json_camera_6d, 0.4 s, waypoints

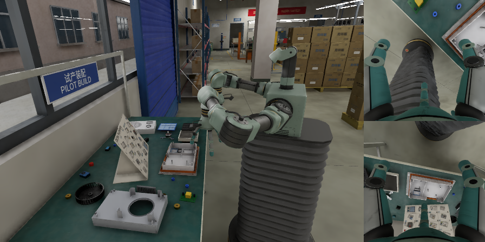R 202 -21 1339, 4 93 36, -43 34 -84, 142, tips 0 -82 147, 71 41 147, -71 41 147. L 124 112 1071, 4 93 37, -90 -13 41, 142, tips 0 82 147, 71 -41 147, -71 -41 147. Base. Camera 1545, -3 -93 -36
{"right": {"position": [0.202, -0.021, 1.339], "rotation": [0.903, 0.126, -0.411, -0.428, 0.344, -0.836], "gripper": 0.142, "thumb": [0.000, -0.082, 0.147], "index": [0.071, 0.041, 0.147], "middle": [-0.071, 0.041, 0.147]}, "left": {"position": [0.124, 0.112, 1.071], "rotation": [-0.424, 0.346, -0.837, -0.905, -0.125, 0.407], "gripper": 0.142, "thumb": [0.000, 0.082, 0.147], "index": [0.071, -0.041, 0.147], "middle": [-0.071, -0.041, 0.147]}, "base": [0.000, 0.000, 0.000]}

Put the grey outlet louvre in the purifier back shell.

{"right": {"position": [0.204, -0.021, 1.338], "rotation": [0.903, 0.127, -0.410, -0.428, 0.343, -0.836], "gripper": 0.142, "thumb": [0.000, -0.082, 0.147], "index": [0.071, 0.041, 0.147], "middle": [-0.071, 0.041, 0.147]}, "left": {"position": [0.126, 0.112, 1.070], "rotation": [-0.424, 0.346, -0.837, -0.905, -0.125, 0.407], "gripper": 0.142, "thumb": [0.000, 0.082, 0.147], "index": [0.071, -0.041, 0.147], "middle": [-0.071, -0.041, 0.147]}, "base": [0.017, -0.004, 0.036]}
